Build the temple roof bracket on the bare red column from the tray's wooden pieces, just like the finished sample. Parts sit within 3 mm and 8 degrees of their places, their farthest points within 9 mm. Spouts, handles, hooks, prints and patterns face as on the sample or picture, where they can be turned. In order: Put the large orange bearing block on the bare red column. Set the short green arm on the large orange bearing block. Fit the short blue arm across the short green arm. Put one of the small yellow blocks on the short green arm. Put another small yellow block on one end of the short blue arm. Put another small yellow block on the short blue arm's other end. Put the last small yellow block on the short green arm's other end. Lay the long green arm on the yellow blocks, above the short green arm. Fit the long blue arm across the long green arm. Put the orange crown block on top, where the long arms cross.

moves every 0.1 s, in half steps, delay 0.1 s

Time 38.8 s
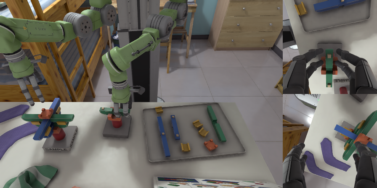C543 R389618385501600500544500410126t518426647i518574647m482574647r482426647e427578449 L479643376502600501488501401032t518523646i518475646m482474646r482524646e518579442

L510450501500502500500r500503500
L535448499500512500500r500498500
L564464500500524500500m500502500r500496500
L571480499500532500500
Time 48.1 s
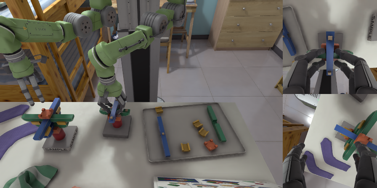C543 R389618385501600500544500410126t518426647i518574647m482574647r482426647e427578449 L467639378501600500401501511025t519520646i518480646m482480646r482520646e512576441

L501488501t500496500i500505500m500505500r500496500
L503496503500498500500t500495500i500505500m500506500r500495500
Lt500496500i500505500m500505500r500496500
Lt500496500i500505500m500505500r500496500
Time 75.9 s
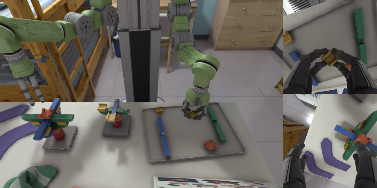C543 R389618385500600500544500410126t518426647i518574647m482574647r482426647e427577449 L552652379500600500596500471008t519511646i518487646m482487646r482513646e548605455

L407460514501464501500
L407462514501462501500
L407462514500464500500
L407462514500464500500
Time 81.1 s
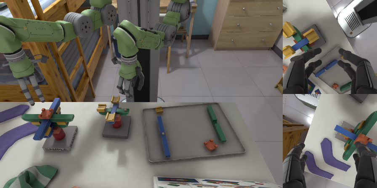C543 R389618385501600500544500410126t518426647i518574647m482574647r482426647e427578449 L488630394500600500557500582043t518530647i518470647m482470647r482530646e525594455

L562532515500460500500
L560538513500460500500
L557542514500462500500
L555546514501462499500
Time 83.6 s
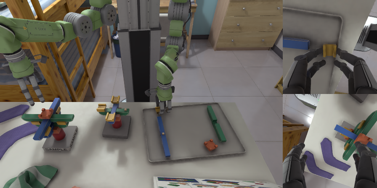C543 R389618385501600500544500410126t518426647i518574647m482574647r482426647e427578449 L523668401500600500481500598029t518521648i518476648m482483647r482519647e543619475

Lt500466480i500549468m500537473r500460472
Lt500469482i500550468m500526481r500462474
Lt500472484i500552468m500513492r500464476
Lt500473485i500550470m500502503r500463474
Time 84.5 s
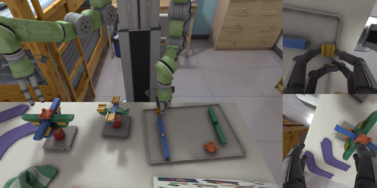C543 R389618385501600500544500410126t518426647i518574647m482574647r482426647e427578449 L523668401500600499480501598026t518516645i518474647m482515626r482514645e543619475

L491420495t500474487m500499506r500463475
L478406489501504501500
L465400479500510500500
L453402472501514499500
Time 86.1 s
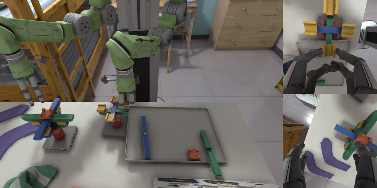C543 R389619385501600500544500410126t518426647i518574647m482574647r482426647e428578449 L484632377503600499505501600026t519519646i518477646m482512626r482510644e520593442

hold
hold
L500506497503504503500
L500510494504506504500
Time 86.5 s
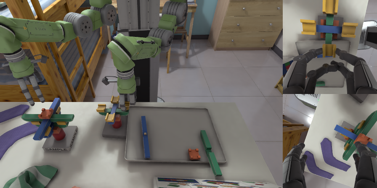C543 R389618385501600500544500410126t518426647i518574647m482574647r482426647e427578449 L484633377502600498505502600026t519519646i518477646m482512626r482510644e520595442

L501512496503506503500
L503512500
L502514504500500500500
L502512504
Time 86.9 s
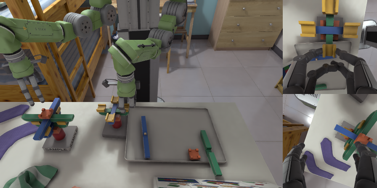C543 R389618385501600500544500410126t518426647i518574647m482574647r482426647e427578449 L484636376500600501508499600026t519519646i518477646m482512626r482510644e520595441

hold
L500504503t500470484i500547471
hold
hold
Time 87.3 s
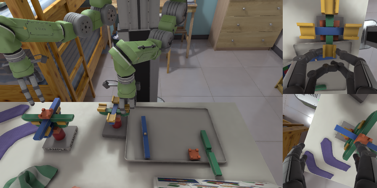C543 R389618385501600500544500410126t518426647i518574647m482574647r482426647e427578449 L484637376500600500508500600026t519519646i518477645m482512626r482510644e520596441

L502508504
L500512506
hold
hold
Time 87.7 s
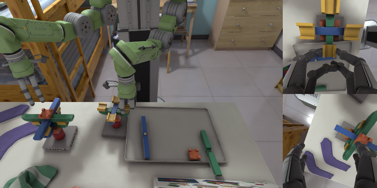C543 R389618385501600500544500410126t518426647i518574647m482574647r482426647e427578449 L484638376500600500508500600026t519519646i518477645m482512626r482510644e520596441

hold
hold
L497498503
L493494505
L490490505
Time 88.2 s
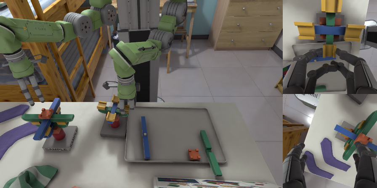C543 R389618385501600500544500410126t518426647i518574647m482574647r482426647e427578449 L484638376500600500508499600026t519519646i518477645m482512626r482510644e520596441

L492488503
hold
L499496501
hold
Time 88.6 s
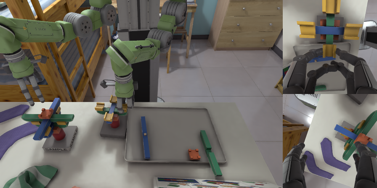C543 R389618385501600500544500410126t518426647i518574647m482574647r482426647e427578449 L482637377501600501508499600026t519519646i518477645m482512626r482510644e519595441

hold
L500500503t500476489i500538481m500501505r500475484
Lt500492497i500514496m500501502r500490496
Lt500501500i500500501m500500501r500500501
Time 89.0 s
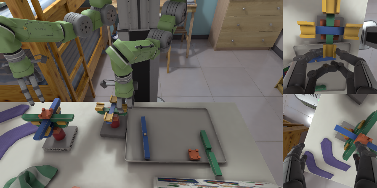C543 R389618385501600500544500410126t518426647i518574647m482574647r482426647e427578449 L482637377501600501508499600026t519519646i518477646m482513626r482510644e519595441

Lt500501500i500499500m500499501r500501500
Lt500501500i500498500m500498501r500500499
L503500503t500501499i500498499m500497501r500500498
L503500503t500506500i500495500m500484510r500508500
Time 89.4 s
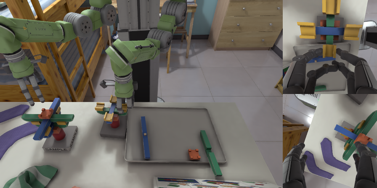C543 R389618385501600500544500410126t518426647i518574647m482574647r482426647e427578449 L482637377501600501508499600031t519522646i518475646m482513626r482513645e519595441

Lt500511500i500490500m500471516r500515501
Lt500508501i500492501m500469515r500515502
Lt500503501i500496501m500473512
Li500501500m500482506r500506501
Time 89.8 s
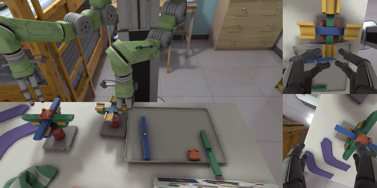C543 R389618385501600500544500410126t518426647i518574647m482574647r482426647e427578449 L482637377501600501508499600048t519531646i518467646m482489640r482525646e519595441

Li500503500m500489504
Li500503500m500494502
hold
Lm500498500
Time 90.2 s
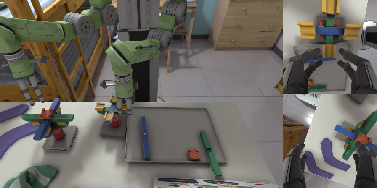C543 R389618385501600500544500410126t518426647i518574647m482574647r482426647e427578449 L482637377501600501508499600046t519530647i518469647m482471647r482530647e519595441

hold
Lm500499500
L503494503
L506474502
L514456505
L546458509500502500500
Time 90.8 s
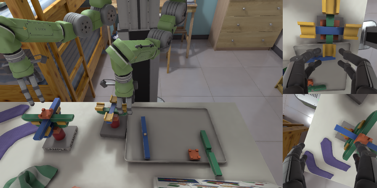C543 R389618385501600500544500410126t518426647i518574647m482574647r482426647e427578449 L482635377500600501508499600045t519530647i518469647m482469647r482530647e519594441

L577470515500508500500t500497500i500503500m500503500r500497500
L599488518500514500500t500495500i500505500m500505500r500495500
L607504518501522499500i500505500m500505500
L606520516501526499500t500496499i500506499m500506499r500495499
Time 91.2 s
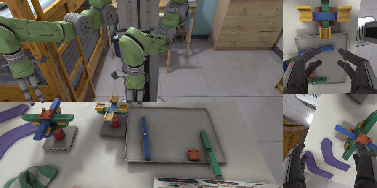C543 R389618385501600500544500410126t518426647i518574647m482574647r482426647e427578449 L495629379500600500513500599040t519528647i518471647m482471647r482528647e526593445

L603528516501526499500t500487496i500519495m500518495r500482495
L600536517500526500500t500499500i500501500m500501500r500499500
L599540515500526500500
L597546517501528499500t500507502
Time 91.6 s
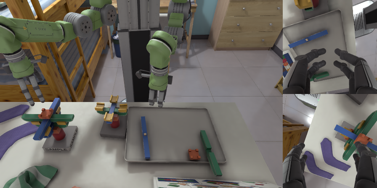C543 R389618385501600500544500410126t518426647i518574647m482574647r482426647e427578449 L517634382500600500532500595018t519518645i518484644m482483644r482517644e536597452

L596546515501528499500
L594548514500526500500
L594548514500526500500
L594546514499526499500
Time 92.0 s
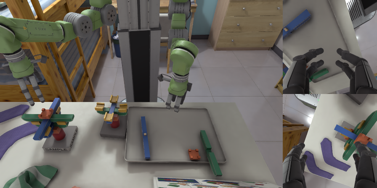C543 R389618385501600500544500410126t518426647i518574647m482574647r482426647e427578449 L537644384500600501550500587033t519525647i518476647m482476646r482524646e544603458

L593548516499526499500
L590552516499524499500
L586556515500520500500
L569562516500512500500
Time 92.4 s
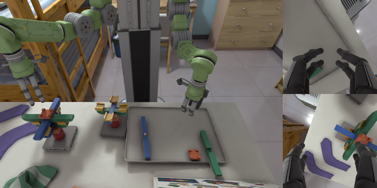C543 R389618385501600500544500410126t518426647i518574647m482574647r482426647e427578449 L556655387500600500565500576033t519525647i518476647m482476646r482524646e549607462

L548564513499506499500
L526556510
L512540508
L509520511
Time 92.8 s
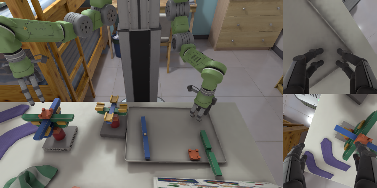C543 R389618385501600500544500410126t518426647i518574647m482574647r482426647e427578449 L567668389499600500570500571033t519525647i518476647m482476646r482524646e551610464

L512510516
L517510520
L523510523
L530510527i500505501
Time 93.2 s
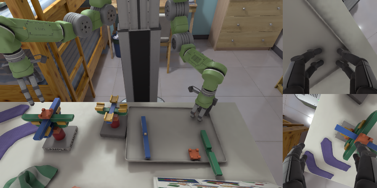C543 R389619386501600500544500410126t518426647i518574647m482574647r482426647e427578449 L569669391499600499570501572037t519525647i518472646m482476646r482524646e551611466

L533508526
L533500524i500502500
L533500524
L534502525
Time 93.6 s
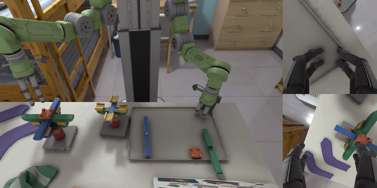C543 R389618385501600500544500410126t518426647i518574647m482574647r482426647e427578449 L575670395499600500570501572035t519525647i518474647m482475646r482524646e552611469

L534500525r500502501
L533500524
L531500522i500502500
L527500518
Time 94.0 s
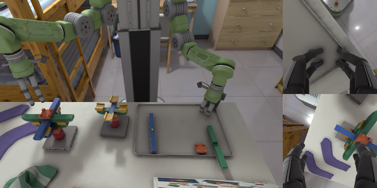C543 R389618385501600500544500410126t518426647i518574647m482574647r482426647e427578449 L582670400500600500570500572034t519525647i518475647m482475646r482524646e553611471

L524500516
L518500513i500502499
L513500509r500503500
L507500507i500501499
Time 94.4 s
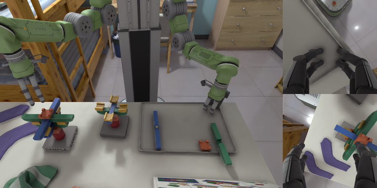C543 R389618385501600500544500410126t518426647i518574647m482574647r482426647e427578449 L587670403500600500570500572033t519525647i518476647m482475646r482524647e553611472

Li500499500r500503501
L501500501r500503501
Li500498501r500503501
L500496500
L497474497
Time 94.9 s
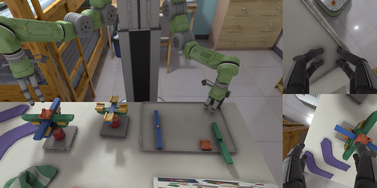C543 R389618385501600500544500410126t518426647i518574647m482574647r482426647e427578449 L588670403500600500570500572033t519525647i518476646m482475646r482525647e554611472

L494450492500502500500
L491436471499510501500r500499500
L487438451497522500500
L488454436497532500500r500498499
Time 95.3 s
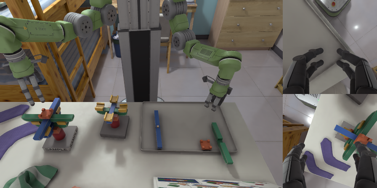C543 R389618385500600500544500410126t518426647i518574647m482574647r482426647e427578449 L587662401500600500572500570034t519525647i518475647m482475646r482527647e554609470

L490478430497536500500
L493492427496538499500
L493498427493538499500
L493500427493538499500
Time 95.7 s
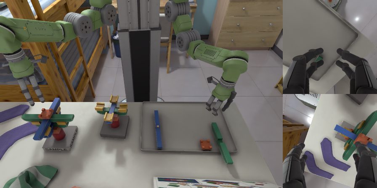C543 R389618385500600500544500410126t518426647i518574647m482574647r482426647e427578449 L584656386500600498587501550034t519525647i518475647m482475646r482525646e557605459

L493500427494538498500
L493498430494538498500
L493500430494538498500
L493500427494538498500
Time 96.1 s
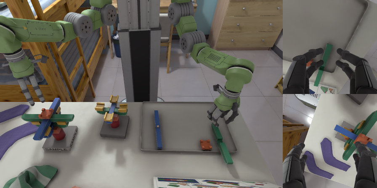C543 R389618385500600500544500410126t518426647i518574647m482574647r482426647e427578449 L583656370500600495597501524034t519525647i518475647m482475646r482525646e559601447

L494500428494534498500
L495500439496524499500
L494500455496512499500
L497498476
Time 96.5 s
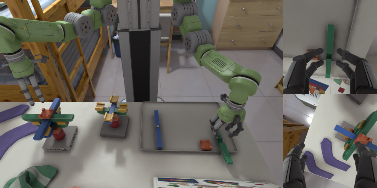C543 R389618385500600500544500410126t518426647i518574647m482574647r482426647e427578449 L581656355500600492600500500034t519525647i518475647m482475646r482525646e561595435

L500498494497502500500
hold
hold
L501522501
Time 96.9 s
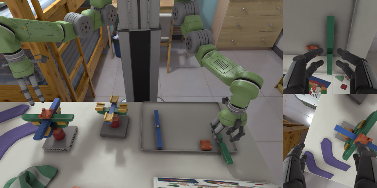C543 R389618385500600500544500410126t518426647i518574647m482574647r482426647e427578449 L581656352500600491600500498034t519525647i518475647m482475646r482525646e561593432

L501544501497500500500
L501550501
L501538501t500497500i500503500m500503500r500498500
L500522503t500492500i500509500m500508500r500492500
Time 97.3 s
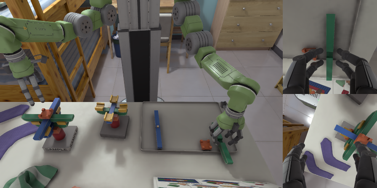C543 R389618385501600500544500410126t518426647i518574647m482574647r482426647e427578449 L581663352500600490600500498034t519525647i518475647m482475646r482525646e561595433

Lt500488500i500512500m500512500r500489500
Lt500495500i500505499m500505500r500495500
Lt500491497i500514495m500513495r500487496
Lt500480490i500530484m500528485r500472486
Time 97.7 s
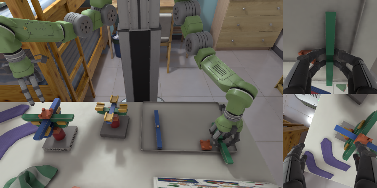C543 R389618385500600500544500410126t518426647i518574647m482574647r482426647e427578449 L581667352500599490600500498017t519516647i518483647m482483647r482517647e561595433

Lt500470482i500542472m500541472r500459473
Lt500469481i500542471m500542472r500458471
L501494501m500541473r500459472
L501472501
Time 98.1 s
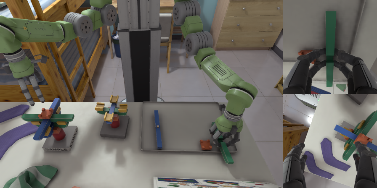C543 R389618385500600500544500410126t518426647i518574647m482574647r482426647e427578449 L581667352500599490600500498013t519514645i518486645m482486645r482515645e561595433

L496448502
L475430507500502500500
L451426513500506500500
L427436519500516500500
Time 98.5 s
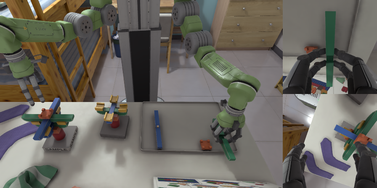C543 R389618385500600500544500410126t518426647i518574647m482574647r482426647e427578449 L579658352500599489600500497012t519514645i518485645m482486645r482515645e560595434

L415452521501526499500
L415466521501534499500
L422474519501538499500
L426478517501538499500
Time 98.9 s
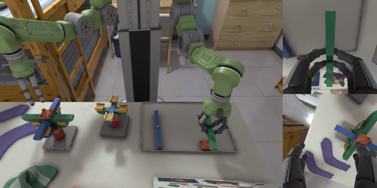C543 R389618385501600500544500410126t518426647i518574647m482574647r482426647e427578449 L563647356499599489598499481012t519514645i518485645m482486645r482515645e553596438

L427476519501538499500
L427476519501538499500
L427476519503538497500
L426476517503536497500
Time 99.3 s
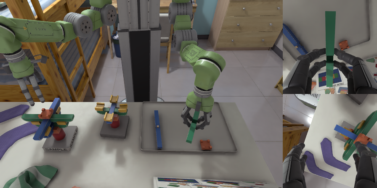C543 R389618385500600500544500410126t518426647i518574647m482574647r482426647e427578449 L547642359498599490589497455012t519514645i518485645m482486645r482515645e547596441

L427476516503536500500
L429476517503538500500
L430476518501538499500
L430476518501536499500
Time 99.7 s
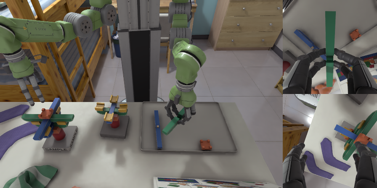C543 R389618385501600500544500410126t518426647i518574647m482574647r482426647e427578449 L532637362498600492574497432012t519514645i518485645m482486645r482515645e541593442

L429474517503536500500
L427474519504538498500
L427476519503538497500
L429476517501538499500
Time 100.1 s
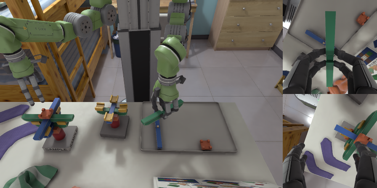C543 R389618385501600500544500410126t518426647i518574647m482574647r482426647e427578449 L516632366498600495553497415012t519514645i518485645m482486645r482515645e535590442

L429478517503536500500
L429478517503536500500
L427480519504536498500
Re500502497 L426482517504538498500e464466492
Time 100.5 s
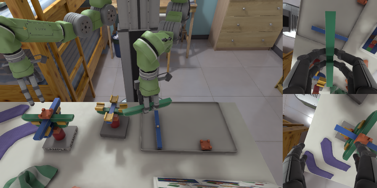C543 R389618385501600500544500410126t518426647i518574647m482574647r482426647e427578449 L501628369498600497528498404012t519514645i518485645m482486645r482515645e529586441

L425484519503538500500
L416488519503534500500
L409494524501530499500
L409496521501520499500
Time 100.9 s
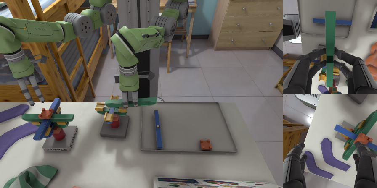C543 R389619385500600500544500410126t518426647i518574647m482574647r482426647e427578449 L484625373499600500501501400012t519514645i518485645m482486645r482515645e520579440

L418504521500510500500
L441512515
L467518511
L486514507500500503500
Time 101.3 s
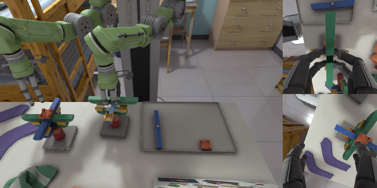C543 R389619385501600500544500410126t518426647i518574647m482574647r482426647e427578449 L467626377501600501492501400012t519514645i518485645m482486645r482515645e511577439

hold
R503498503
hold
L503498503
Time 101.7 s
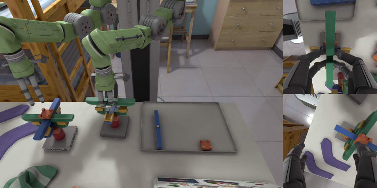C543 R389618385501600500544500410126t518426647i518574647m482574647r482426647e428578449 L465628378500600501492501400012t519514645i518485645m482486645r482515645e510578439

hold
L503502503497502500500
L502512504494504500500e499522504
L502518504494504500500e499526504
L502518504e500518503
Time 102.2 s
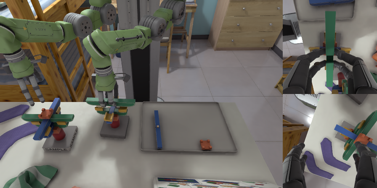C543 R389619385501600500544500410126t518426647i518574647m482574647r482426647e427578449 L465630378500600499490499400012t519514645i518485645m482486645r482515645e511580439

L501514501e500504500
L503516503
L503516503
L504516504
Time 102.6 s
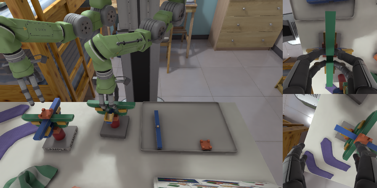C543 R389618385501600500544500410126t518426647i518574647m482574647r482426647e427578449 L465634378500600498489498401012t519514645i518485645m482486645r482514645e511583440

L505514507
hold
hold
hold
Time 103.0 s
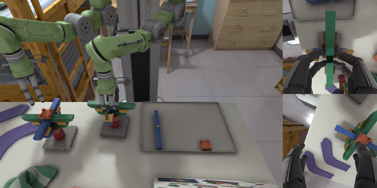C543 R389618386501600500544500410126t518426647i518574647m482574647r482426647e427578449 L465635378499600498489497401012t519514645i518485645m482486645r482514645e511584441

L504504504t500484493i500524489m500523490r500477489
L503498503t500501500i500501500m500501500r500499500
L500498503i500499500m500499500r500501500
Lt500501500i500499500m500499500r500501500
Lt500501500i500499500m500499500r500501500
